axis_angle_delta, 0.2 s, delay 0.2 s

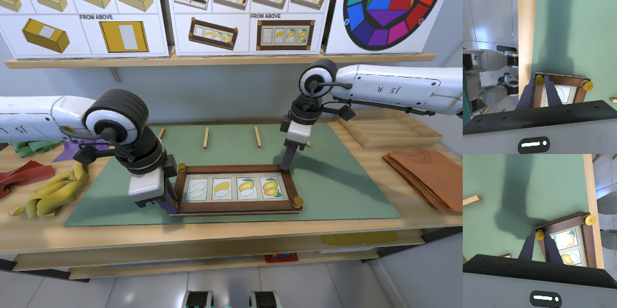R 479 -176 68, 0 0 -100, -91 42 0, 23. L 339 156 66, 0 0 -100, 96 28 0, 25. Base. Head 0 46. Camera 151 0 444, 70 0 -72, 0 -100 0

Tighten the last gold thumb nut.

right position: 0.0 0.0 0.1; rotation: -0.06 0.15 0.99 0.2; gripper: 3.7
left position: 0.0 0.0 0.2; rotation: -0.21 0.07 -0.98 0.1; gripper: 4.0
base: 0.0 0.0 0.0
